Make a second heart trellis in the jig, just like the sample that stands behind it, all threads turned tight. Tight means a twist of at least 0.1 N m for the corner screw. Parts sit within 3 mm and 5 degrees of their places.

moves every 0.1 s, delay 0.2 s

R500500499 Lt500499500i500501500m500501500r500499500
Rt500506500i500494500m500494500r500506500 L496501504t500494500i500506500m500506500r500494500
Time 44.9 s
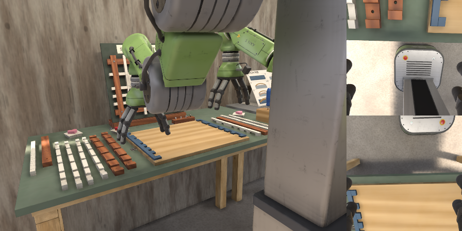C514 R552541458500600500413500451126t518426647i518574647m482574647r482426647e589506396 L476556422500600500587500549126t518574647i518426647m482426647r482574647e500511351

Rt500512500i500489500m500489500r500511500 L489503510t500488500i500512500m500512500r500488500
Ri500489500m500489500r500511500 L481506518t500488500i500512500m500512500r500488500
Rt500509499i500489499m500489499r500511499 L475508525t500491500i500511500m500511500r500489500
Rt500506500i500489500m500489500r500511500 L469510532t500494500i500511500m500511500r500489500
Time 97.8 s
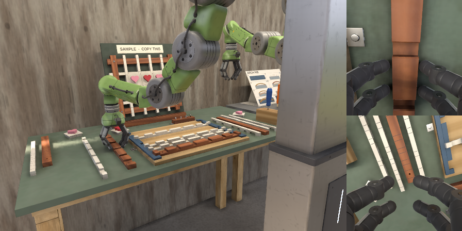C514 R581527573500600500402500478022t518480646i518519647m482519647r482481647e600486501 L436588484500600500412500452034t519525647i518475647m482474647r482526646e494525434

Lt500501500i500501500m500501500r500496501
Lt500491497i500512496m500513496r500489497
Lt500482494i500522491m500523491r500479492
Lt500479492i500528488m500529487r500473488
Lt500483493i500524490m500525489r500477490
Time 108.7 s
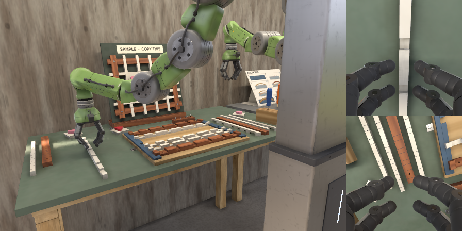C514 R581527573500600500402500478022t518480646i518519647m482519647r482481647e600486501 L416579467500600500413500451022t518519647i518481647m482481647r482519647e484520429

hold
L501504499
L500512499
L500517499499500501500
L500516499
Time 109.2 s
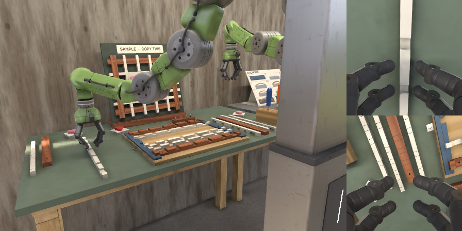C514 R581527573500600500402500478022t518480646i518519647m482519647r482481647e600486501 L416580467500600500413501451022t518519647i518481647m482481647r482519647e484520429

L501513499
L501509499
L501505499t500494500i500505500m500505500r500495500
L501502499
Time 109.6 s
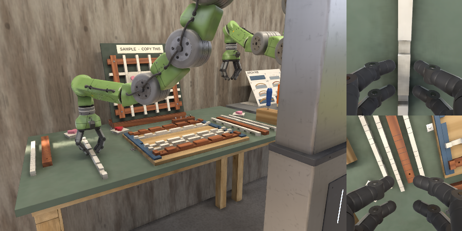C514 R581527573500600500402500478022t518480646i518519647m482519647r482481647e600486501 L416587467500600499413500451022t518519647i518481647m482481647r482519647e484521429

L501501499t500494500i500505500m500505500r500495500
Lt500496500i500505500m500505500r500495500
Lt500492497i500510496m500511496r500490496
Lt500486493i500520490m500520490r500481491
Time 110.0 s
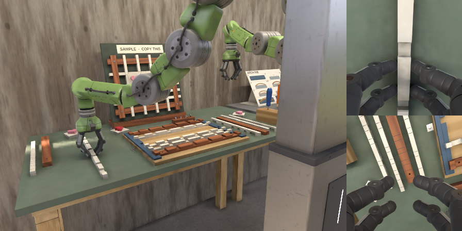C514 R581527573500600500402500478022t518480646i518519647m482519647r482481647e600486501 L416588467500600499413499451014t518514647i518484647m482484647r482515647e484521429

Lt500485492i500522489m500522489r500479490
Lt500487494i500518492m500518492r500483492
hold
L501498499t500486494i500520491m500519491r500481491
L501496499
L501491500
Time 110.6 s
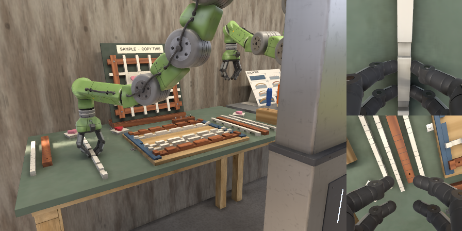C514 R581527573500600500402500478022t518480646i518519647m482519647r482481647e600486501 L416589467500600499413499451010t518513646i518486646m482486646r482513646e484521429

L501483500
L505474502501501500500
L513468504501503499500
L527472510500508499500
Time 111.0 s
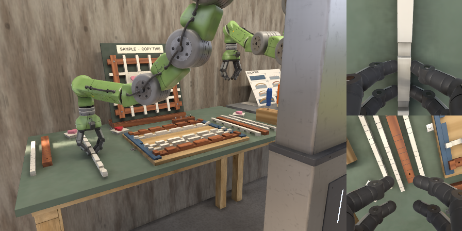C514 R581527573500600500402500478022t518480646i518519647m482519647r482481647e600486501 L416585467499600500413499451010t518513646i518486646m482487646r482513646e484521429

L542481517500515499500
L553491522500521498500
L558496525500525497500
L558499526500528496500
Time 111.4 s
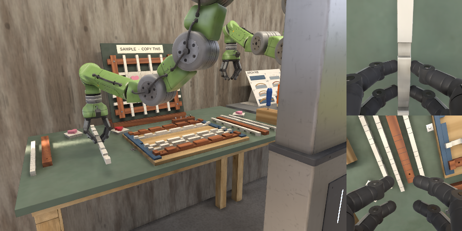C514 R581527573500600500402500478022t518480646i518519647m482519647r482481647e600486501 L426575471500600501408500461010t518513646i518486646m482487646r482513646e490523429

L558500525501530496500
L558501525501532496500
L557500525500533496500
L557500525500532496500
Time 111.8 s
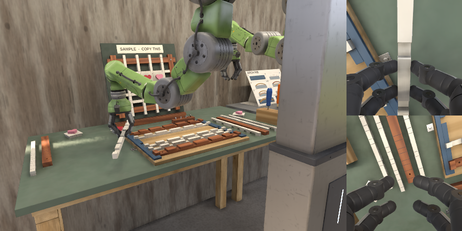C514 R582527573500600500402500478022t518480646i518519647m482519647r482481647e600486501 L452574483504600500400504504010t518513646i518486646m482487646r482513646e504526429

L558500525499532496500
L559500524499532496500
L558499525499531497500
L557500524499529497500
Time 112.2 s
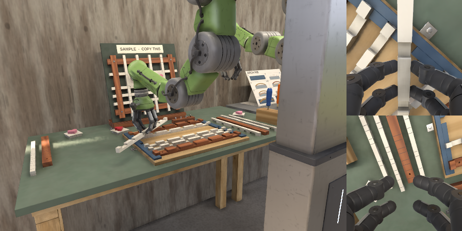C514 R582527573500600500402500478022t518480646i518519647m482519647r482481647e600486501 L472574492507600497410508543010t518513646i518486646m482487646r482513646e510525430

L556501524499526497500
L551502521499522497500
L544503519500517498500
L534506514500512498500
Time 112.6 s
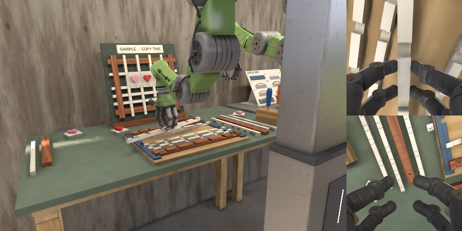C514 R582527573500600500402500478022t518480646i518519647m482519647r482481647e600486501 L496574502508599491435512575010t518513646i518486646m482487646r482513646e516524435

L524509510500507499500
L514509505
L505505501501501500500
L501500499
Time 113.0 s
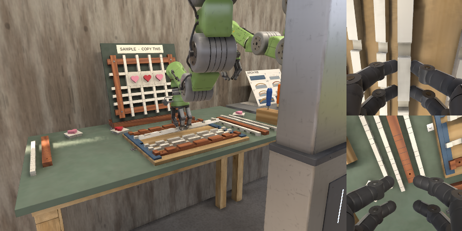C514 R582527573500600500402500478022t518480646i518519647m482519647r482481647e600486501 L512578509508599488451514586010t518513646i518486646m482487646r482513646e520523441

hold
hold
hold
hold
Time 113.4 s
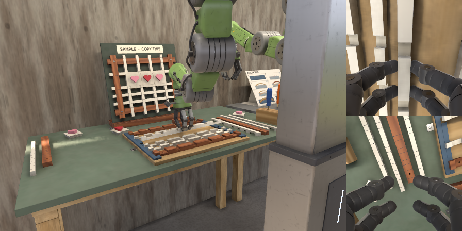C514 R582527573500600500402500478022t518480646i518519647m482519647r482481647e600486501 L512578509508599489452514587010t518513646i518486646m482487646r482513646e521524440

L499500499
hold
hold
L499499498
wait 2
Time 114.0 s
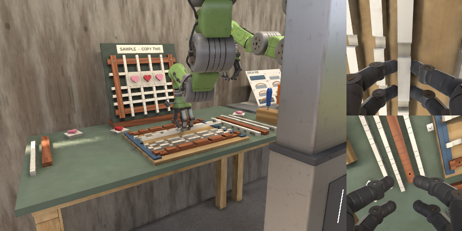C514 R582527573500600500402500478022t518480646i518519647m482519647r482481647e600486501 L512579509508599489452514586010t518513646i518486646m482487646r482513646e520524440

L500503499
L500507500
L500508499
L500506499501501500500
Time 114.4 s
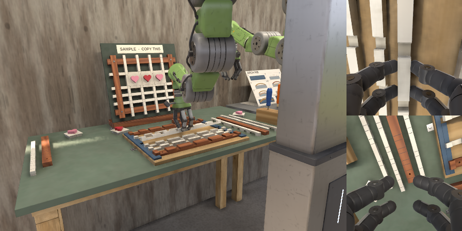C514 R582527573500600500402500478022t518480646i518519647m482519647r482481647e600486501 L512579509508599489452514586010t518513646i518486646m482487646r482513646e520524440

L499505498
L498504498
L497502497
L497501497
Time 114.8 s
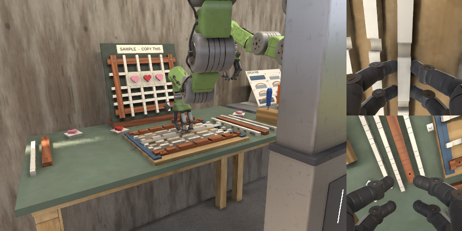C514 R582527573500600500402500478022t518480646i518519647m482519647r482481647e600486501 L512582509508599489452513587010t518513646i518486646m482487646r482513646e520525440

L498501497499500501500
L499502498
L499502499499500501500
L499502499500500501500
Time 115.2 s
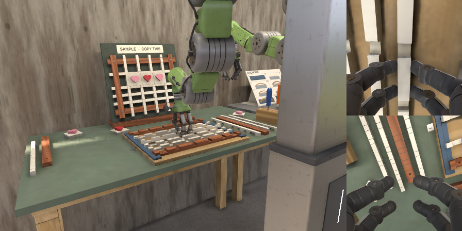C514 R582527573500600500402500478022t518480646i518519647m482519647r482481647e600486501 L511583509508599489452513587010t518513646i518486646m482487646r482513646e520525440

L498502500
L498502501
L497502503
L497502502501500500500
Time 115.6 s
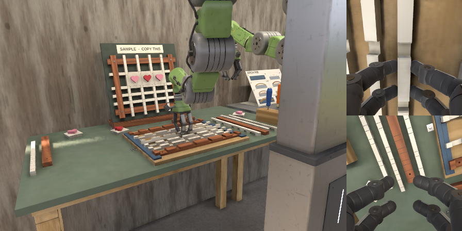C514 R582527573500600500402500478022t518480646i518519647m482519647r482481647e600486501 L511583510506599488452513587010t518512646i518486646m482487646r482513646e520525441

L499502500505500502500
L500503497509500505500
L501503496510500505500m500521490
L502502496507500504500
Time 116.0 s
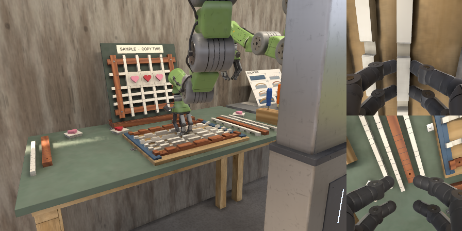C514 R582527573500600500402500478022t518480646i518519647m482519647r482481647e600486501 L511585510504600492452509587010t518512646i518486646m482486646r482512646e521527438

L501502497504500502500
hold
hold
R505509499500499500500 Lt500490495i500516493m500516494r500486494
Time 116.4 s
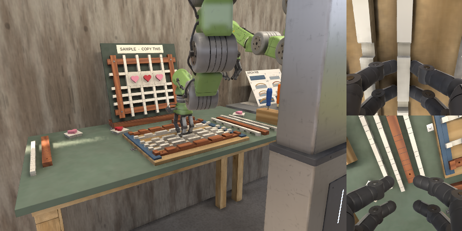C514 R582527573500600500402500478022t518480646i518519647m482519647r482481647e600486501 L511585510499600501452499587010t518512646i518486646m482486646r482512646e523529433

R511520498500497500500 L500501498t500496498i500506498m500506498r500495498
R517532498500495500500 Lt500501500i500499500m500499500r500501500
R521539498500494500500 L500500499t500501500r500501500
R526549497500492500500 Lt500502500i500498500m500498500r500501500
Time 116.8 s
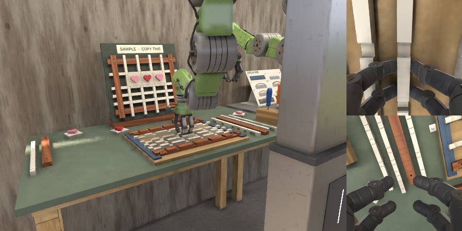C514 R585532573500600500403500475022t518480646i518519647m482519647r482481647e602491500 L511585510499600501452499587011t518513646i518485646m482486646r482513646e523529433

R530555497501490500500 L500497499t500502500i500498500m500498500r500502500
R530557496501489500500 L500489498t500506500i500495500m500495500r500505500
R529556496501489500500 L499480498500499500500t500503500i500497500m500497500r500503500
R525551497501490500500 L490474493500495500500t500503500i500499500m500499500r500503500
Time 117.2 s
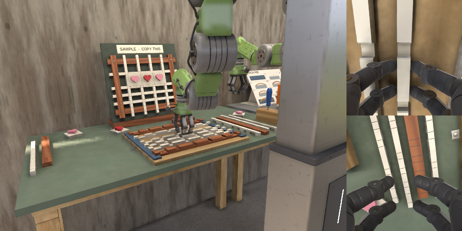C514 R596553573500600499407500463022t518480646i518519647m482519647r482481647e607504497 L511584510500600501451499587016t518515646i518483646m482483646r482515646e523529433

R520545498501493500500e507515496 L479473487499488500500e497496499
R513534498501496500500 L466477479499478500500
R507526498501498499500 L456481473499469500500
R503514498 L451486470499463499500m500499500e489495489
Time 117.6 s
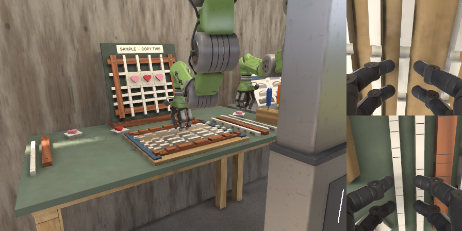C514 R605572572500600499412499453022t518480646i518519647m482519647r482481647e610510495 L507575507499600501445499583022t518519646i518481646m482481646r482518646e522527432

L450488470499460499500
R500499499501500500500 L450489470499459500500
L452490471499459501500
L452490471499460500500
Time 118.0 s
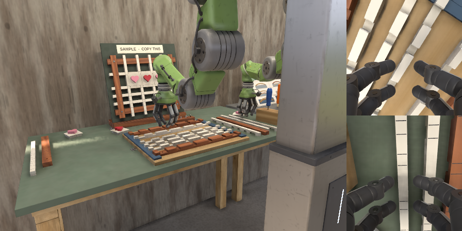C514 R607579572500600500413500451022t518480646i518519647m482519647r482481647e611512495 L489569497501600500412500548022t518519646i518481646m482481646r482519646e517526427

L453490471499463500500
L457490473499469500500
L463492477499477501500
L471493482500486501500
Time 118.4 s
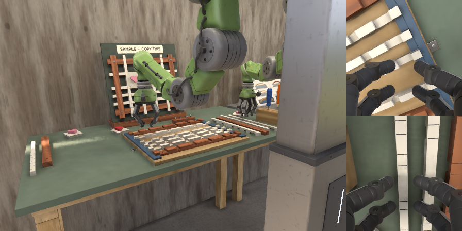C514 R607579572500600500413500451022t518480646i518519647m482519647r482481647e611512494 L469565485501600500400501494022t518519646i518481646m482480646r482519646e512525425

L479495487500493501500
L489497492
L496499497499499500500
hold
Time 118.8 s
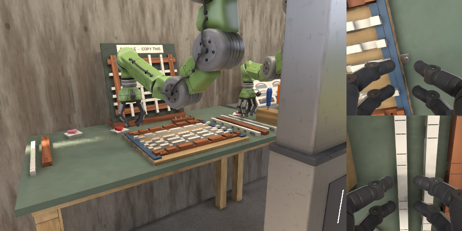C514 R606579572500600500413500451022t518480646i518519647m482519647r482481647e611512494 L456562477500600500404501470022t518519646i518481646m482480646r482519646e507524425

hold
hold
hold
R501499500
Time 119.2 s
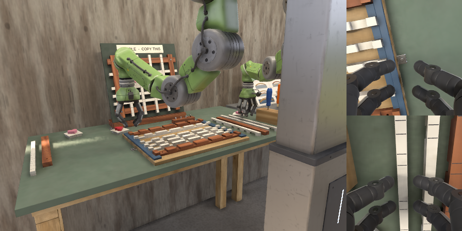C514 R606579572500600500413500451022t518480646i518519647m482519647r482481647e611512494 L455562477501600499405501470022t518519646i518481646m482480646r482519646e507523425

hold
hold
hold
R501508499
R501516499
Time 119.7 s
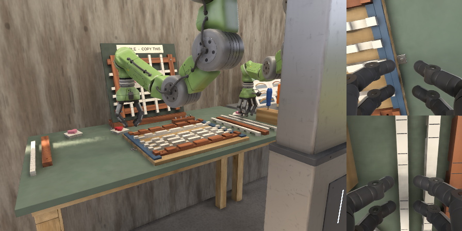C514 R607579572500600500413500451022t518480646i518519647m482519647r482481647e611512495 L455562477501600499405500470022t518519646i518481646m482480646r482519646e507523425

R501519499
R501515499
R500511499
R500507499t500502500i500497500m500497500r500503500
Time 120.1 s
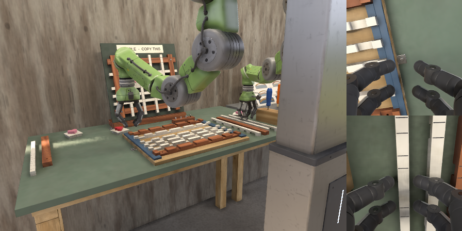C514 R607584572500600500413500451022t518480646i518519647m482519647r482481647e611513495 L455562477501600499405500470022t518519646i518481646m482480646r482519646e507523425

R500504499t500505500i500495500m500495500r500505500
Ri500495500m500495500r500505500
Rt500505500i500495500m500495500r500505500
Rt500500499i500498499m500498499r500502499
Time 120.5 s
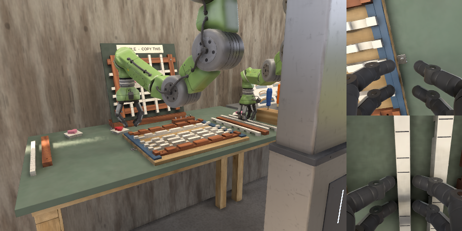C514 R607588572500600500413500451017t518483646i518516647m482516647r482484647e611514496 L455562477501600499405500470022t518519646i518481646m482480646r482519646e507523425

Rt500508496i500487494m500487494r500513494
Rt500516492i500476488m500476488r500524488
Rt500521490i500471484m500471484r500530484
Rt500523489i500468482m500468481r500533481
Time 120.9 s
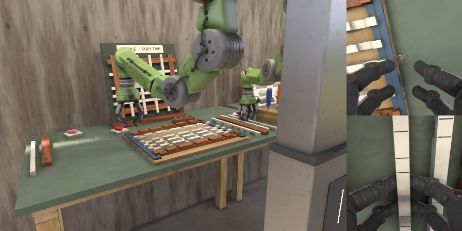C514 R607588572500600500413500451012t518486646i518513646m482514646r482486646e611514495 L455562477501600499405500470022t518519646i518481646m482480646r482519646e507523425

Rt500523488i500468481m500467481
R501498499t500522489i500468482
R501495499t500521489i500469482m500468482r500531482
R500486499i500469483m500469483r500531483
R498476498
R489469493t500520490i500470483m500470483r500530483
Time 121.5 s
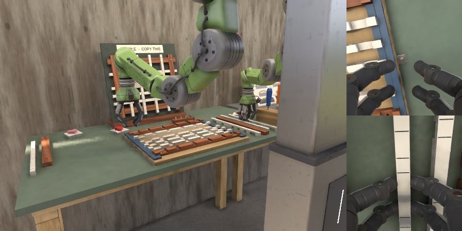C514 R607587572500600500413500451009t518487645i518513645m482513646r482487646e611514495 L455562477501600499405500470022t518519646i518481646m482480646r482519646e507523425

R477469486
R461477478
R448487471
R441496468
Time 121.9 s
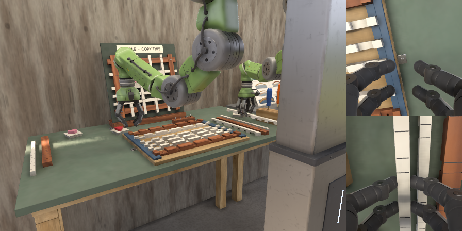C514 R603577570500600501413500451010t518487645i518513645m482513646r482487646e609512492 L455562477501600499405500470022t518519646i518481646m482480646r482519646e507523425

R439499467
R440500467
R440499467 L501499499
R440500466
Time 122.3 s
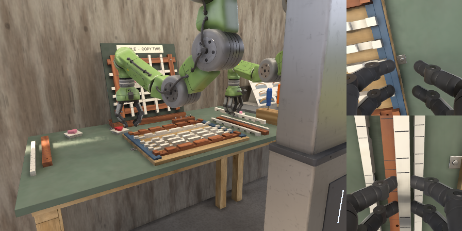C514 R577574556501600501413501451010t518487645i518513645m482513646r482487646e602515482 L455562477501600499405500470022t518519646i518481646m482480646r482519646e507523426

R440499467
R440500467
R440500467i500471484m500470484r500529484
R441500467
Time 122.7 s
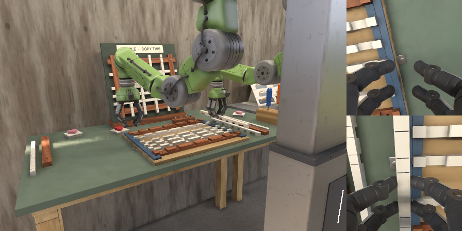C514 R552574543501600501413501451010t518487645i518513645m482513645r482487646e594516479 L455562477501600499405500470022t518519646i518481646m482480646r482519646e507523425

R442500468
R448502472
R456504476
R468508482
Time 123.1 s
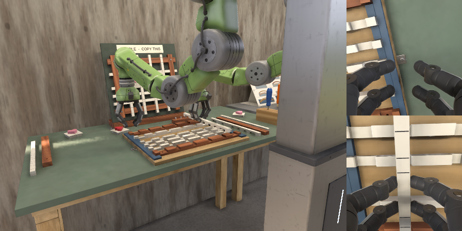C514 R528574530501600500413501451010t518487645i518513645m482513646r482487646e584515478 L455562477501600499405500470022t518519646i518481646m482480646r482519646e507523425

R479510488
R490507494
hold
R501500499
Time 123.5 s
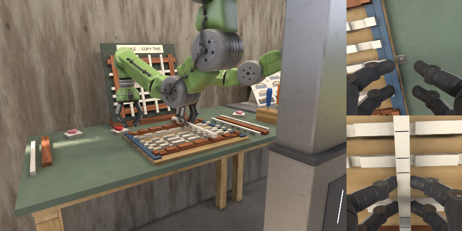C514 R515578523501600500413501451010t518487645i518513645m482513646r482487646e578515478 L455562477501600499405500470022t518519646i518481646m482480646r482519646e507523425

hold
hold
hold
R502500500
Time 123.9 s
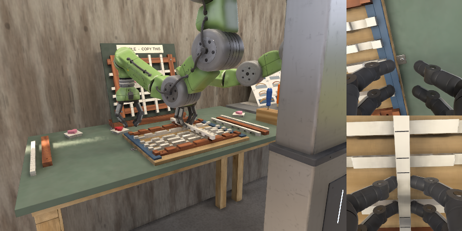C514 R515578523500600500413500451010t518487645i518513645m482513646r482487646e578515478 L455562477501600499405500470022t518519646i518481646m482480646r482519646e507523425

R502500501
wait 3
R501500499
R501502499499500500500
R501503499
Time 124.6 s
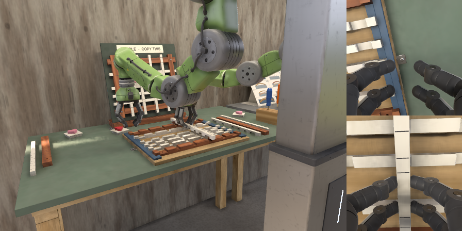C514 R515578524500600500413500451010t518487645i518513645m482513646r482487646e578516478 L455562477501600499405501470022t518519646i518481646m482480646r482519646e507523425

R501504500
R501505500
R501505499
R501505499
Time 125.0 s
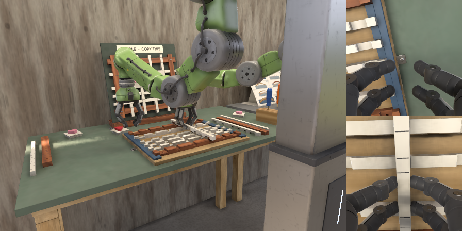C514 R515580523500600499413500451010t518487645i518513645m482513646r482487646e578516479 L455562477501600499405501470022t518519646i518481646m482480646r482519646e507523425

R501505499500500500500
R501506500
R501505500
R501506499
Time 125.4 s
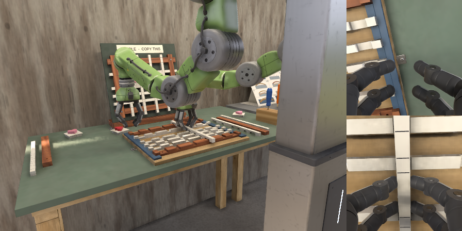C514 R515582523500600499413500451010t518487645i518513645m482513646r482487646e578516479 L455562477501600499405500470022t518519646i518481646m482480646r482519646e507523425

R502507499
R501504499
hold
hold
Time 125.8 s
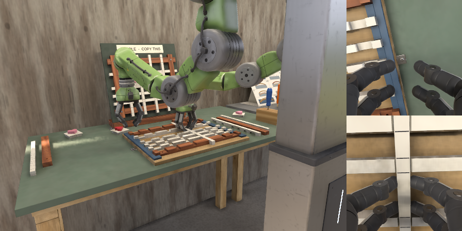C514 R515585523501600499413500451010t518487645i518513645m482513646r482487646e578517479 L455562477501600499405501470022t518519646i518481646m482480646r482519646e507523425

hold
Rt500510495i500484493m500484493r500516493
R502500499t499500500i500499500m500499500r500501500
Rt500499500i500501500m500501500r500499500
R502500499t500499500i500501500m500501500r500499500
R502499499t500498500i500502500m500502500r500499500
R501497499t500498500i500502500m500502500r500498500
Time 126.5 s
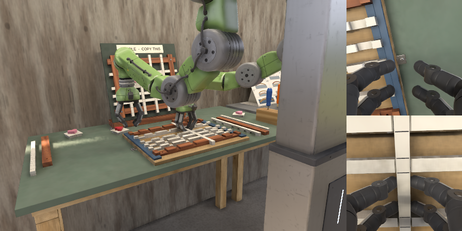C514 R515585523500600499413500451013t518485646i518515646m482515646r482485646e578517479 L455562477501600499405501470022t518519646i518481646m482480646r482519646e507523425

R501488500t500497500i500503500m500503500r500497500
R503479501t500499500i500501500m500501500r500498500
R514475505t500493500i500508500m500508500r500492500
R526477510t500492500i500509500m500509500r500491500
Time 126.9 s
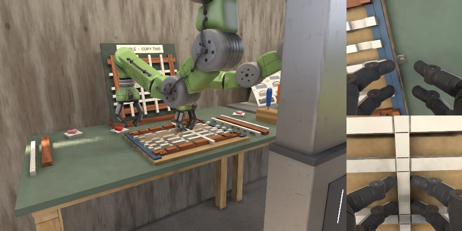C514 R515581524500600499413500451019t518482646i518517646m482518646r482483646e578516479 L455562477501600499405501470022t518519646i518481646m482480646r482519646e507523425

R541484517
R551492522t500496500
R558497524
R559499525t500499500
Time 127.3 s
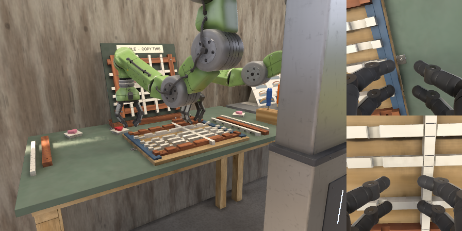C514 R530574530500600499413499451035t518474646i518526646m482526646r482474646e587517478 L455562477501600499405501470022t518519646i518481646m482480646r482519646e507523425

R559500525t500499500
R559500525t500500501
R559500525
R559500525501500499500
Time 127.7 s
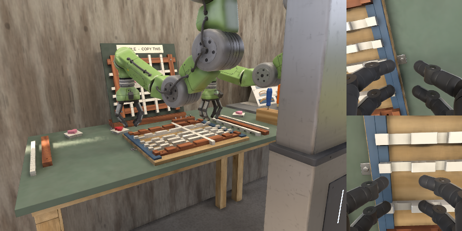C514 R554574540500600499413499451037t518473646i518526646m482526646r482474646e597518477 L455562477501600499405501470022t518519646i518481646m482480646r482519646e507523425

R558501524
R555502523
R549503520
R541505517
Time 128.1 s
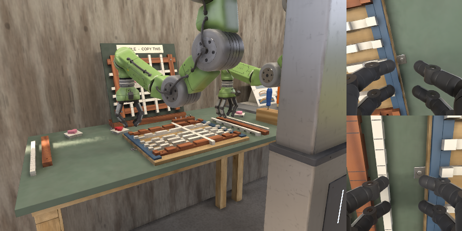C514 R577574550500600499413499451036t518474647i518526646m482526646r482474646e604518478 L455562477501600499405501470022t518519646i518481646m482480646r482519646e507523425

R530509512501499500500
R520511508
R511508503
hold
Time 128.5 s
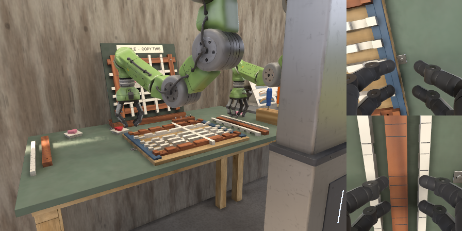C514 R590577556499600500413499450036t518474647i518526646m482526646r482474646e607518480 L455562477501600499405500470022t518519646i518481646m482480646r482519646e507523425

R501500499
hold
hold
hold
